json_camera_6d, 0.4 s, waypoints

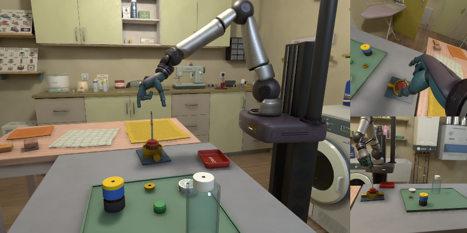R -94 -49 882, 10 98 -18, -97 5 -23, 57, tips 15 -3 125, 15 94 126, 6 43 74, -10 40 66, -21 39 60. Base. Camera 1187, 0 -97 -22
{"arm": {"position": [-0.094, -0.049, 0.882], "rotation": [0.211, -0.199, -0.957, -0.973, 0.055, -0.225], "gripper": 0.057, "thumb": [0.015, -0.003, 0.125], "index": [0.015, 0.094, 0.126], "middle": [0.006, 0.043, 0.074], "ring": [-0.010, 0.040, 0.066], "little": [-0.021, 0.039, 0.060]}, "base": [0.000, 0.000, 0.000]}

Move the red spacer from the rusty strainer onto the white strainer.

{"arm": {"position": [-0.093, 0.030, 0.900], "rotation": [0.210, -0.199, -0.957, -0.973, 0.055, -0.225], "gripper": 0.038, "thumb": [0.015, 0.009, 0.124], "index": [0.015, 0.081, 0.126], "middle": [0.006, 0.043, 0.074], "ring": [-0.010, 0.040, 0.066], "little": [-0.021, 0.039, 0.059]}, "base": [0.000, 0.000, 0.000]}
